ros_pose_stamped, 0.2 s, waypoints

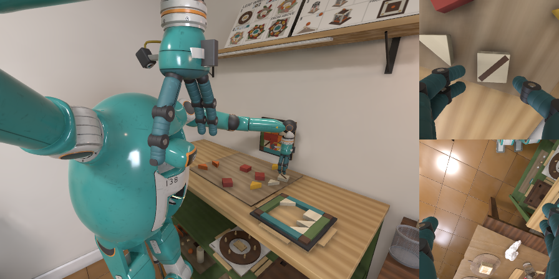R 327 -250 451, 0 0 -100, 0 100 0, 126, tips 0 -75 146, 12 74 147, -12 74 147. L 456 562 73, 0 -1 -100, 20 98 -1, 59, tips 0 39 145, 12 -37 146, -12 -38 146. Base. Camera 472 -506 534, -38 88 -28, 92 39 0
right_pose: {position: {x: 0.3267, y: -0.2497, z: 0.4511}, orientation: {x: -0.001, y: -1.000, z: -0.001, w: 0.000}}
right_gripper: {position: 0.1261}
right_thumb: {thumb_x: 0.0000, thumb_y: -0.0749, thumb_z: 0.1456}
right_index: {index_x: 0.0115, index_y: 0.0736, index_z: 0.1467}
right_middle: {middle_x: -0.0115, middle_y: 0.0736, middle_z: 0.1467}
left_pose: {position: {x: 0.4564, y: 0.5623, z: 0.0734}, orientation: {x: -0.099, y: -0.995, z: 0.006, w: 0.001}}
left_gripper: {position: 0.0592}
left_thumb: {thumb_x: 0.0000, thumb_y: 0.0387, thumb_z: 0.1452}
left_index: {index_x: 0.0115, index_y: -0.0375, index_z: 0.1465}
left_middle: {middle_x: -0.0115, middle_y: -0.0378, middle_z: 0.1464}
base: {forward: 0.0000, left: 0.0000, turn_left: 0.000}

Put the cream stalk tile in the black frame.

right_pose: {position: {x: 0.3268, y: -0.2497, z: 0.4511}, orientation: {x: -0.001, y: -1.000, z: -0.001, w: 0.000}}
left_pose: {position: {x: 0.4564, y: 0.5623, z: 0.0714}, orientation: {x: -0.099, y: -0.995, z: 0.006, w: 0.001}}
left_gripper: {position: 0.0597}
left_thumb: {thumb_x: 0.0000, thumb_y: 0.0382, thumb_z: 0.1452}
left_index: {index_x: 0.0115, index_y: -0.0371, index_z: 0.1465}
left_middle: {middle_x: -0.0115, middle_y: -0.0382, middle_z: 0.1464}
base: {forward: 0.0000, left: -0.0001, turn_left: 0.000}
